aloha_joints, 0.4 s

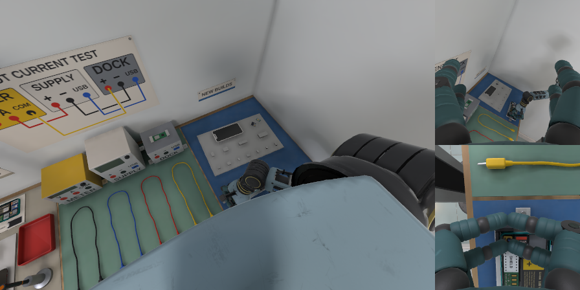R joints -34 35 -21 127 32 -71 32, 202 -138 40, -2 34 -94, 100 0 -2, 0, tips 19 -6 109, 19 7 109, -19 7 109, -19 -7 109. L joints 42 52 18 93 -51 94 -99, 427 313 651, 25 -96 -7, -88 -26 40, 112, tips 19 66 131, 19 -66 131, -19 -66 131, -19 66 131. Torso joints 898. Base. Head -28 60. Camera 110 -30 720, 44 -24 -87, -48 -88 0
[0.737, 0.906, 0.313, 1.626, -0.891, 1.640, -1.730, 1.00, 0.019, 0.066, 0.131, 0.019, -0.066, 0.131, -0.019, -0.066, 0.131, -0.019, 0.066, 0.131, -0.598, 0.611, -0.374, 2.219, 0.551, -1.240, 0.567, 0.00, 0.019, -0.006, 0.109, 0.019, 0.007, 0.109, -0.019, 0.007, 0.109, -0.019, -0.007, 0.109, 0.898, 0.000, 0.000, 0.000, -0.497, 1.049]

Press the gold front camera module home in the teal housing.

[0.738, 0.906, 0.312, 1.624, -0.892, 1.640, -1.731, 1.00, 0.019, 0.066, 0.131, 0.019, -0.066, 0.131, -0.019, -0.066, 0.131, -0.019, 0.066, 0.131, -0.616, 0.613, -0.370, 2.179, 0.568, -1.159, 0.525, 0.00, 0.019, -0.005, 0.109, 0.019, 0.003, 0.107, -0.019, 0.004, 0.107, -0.019, -0.004, 0.107, 0.898, 0.000, 0.000, 0.000, -0.496, 1.049]
